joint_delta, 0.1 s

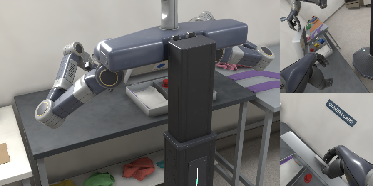R joints 86 74 -63 127 68 -66 24, 452 -265 319, 38 8 -92, 90 20 39, 16, tips 15 31 125, 24 62 125, 6 63 126, -10 40 66, -21 39 59. L joints 58 56 -65 111 92 -96 -43, 367 147 193, 0 -1 -100, 1 100 -1, 45, tips 15 -17 124, 24 -77 126, 6 -77 125, -10 -41 66, -22 -39 59. Torso joints 636. Base. Camera -1056 629 924, 81 -38 -45, -44 -90 -3

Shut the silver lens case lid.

R566445468545495525456501t500499500i500501500m500501500r500500500l500500500 L502497497500497501497501t500500500i500501500m500500500r500500500l501500500 T502 B500500500
